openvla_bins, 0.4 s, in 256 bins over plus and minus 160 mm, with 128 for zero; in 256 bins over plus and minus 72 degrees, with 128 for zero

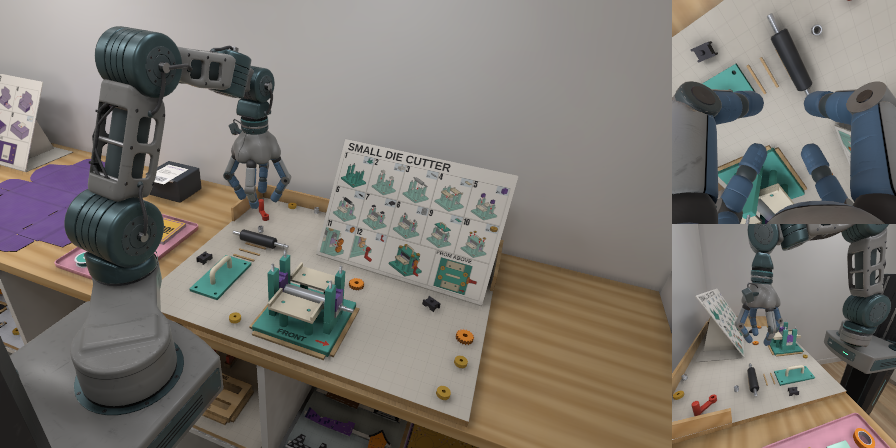R -185 -71 1108, -4 86 51, 99 8 -6, 58, tips 0 -39 157, 38 0 157, 0 39 157, -38 0 157. Base. Camera 711, 5 -85 -52

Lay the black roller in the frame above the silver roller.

118 172 181 130 95 108 93 128 128 128 128 128 128 128 128 128 128 128 128 128 128 128
